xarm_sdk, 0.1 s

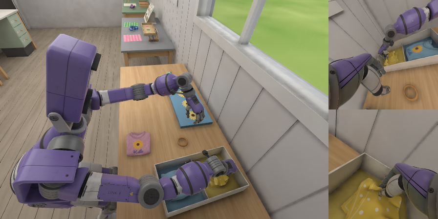R 779 -151 35, 11 11 -99, 99 12 12, 0, tips 14 37 126, 21 53 126, 4 52 127, -13 47 122. L 646 81 212, 0 0 -100, -52 85 0, 36, tips 15 -21 124, 21 -73 125, 4 -72 125, -12 -73 121. Base. Camera 367 -450 841, 16 70 -70, 98 -18 4
right.set_servo_cartesian([779.5, -151.1, 34.9, 172.9, -5.3, 97.3])
right.set_gripper_position(3)
right.move_thumb(13.8, 37.3, 125.9)
right.move_index(20.8, 53.0, 126.2)
right.move_middle(3.5, 52.3, 127.1)
right.move_ring(-12.7, 47.3, 122.1)
left.set_servo_cartesian([645.8, 81.5, 212.4, 179.7, 0.0, -148.5])
left.set_gripper_position(323)
left.move_thumb(15.0, -21.0, 124.4)
left.move_index(21.1, -72.6, 125.0)
left.move_middle(4.2, -72.3, 125.2)
left.move_ring(-12.4, -72.6, 121.3)
base.move(0.0, 0.0, 0.0)

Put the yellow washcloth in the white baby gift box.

right.set_servo_cartesian([780.8, -150.8, 33.0, 171.4, -7.3, 97.5])
right.set_gripper_position(0)
right.move_thumb(16.3, 53.6, 120.9)
right.move_index(20.4, 44.5, 123.2)
right.move_middle(4.2, 45.7, 124.1)
right.move_ring(-12.6, 47.8, 121.9)
left.set_gripper_position(325)
left.move_thumb(14.7, -21.1, 124.4)
left.move_index(21.0, -72.7, 125.0)
left.move_middle(4.2, -72.4, 125.2)
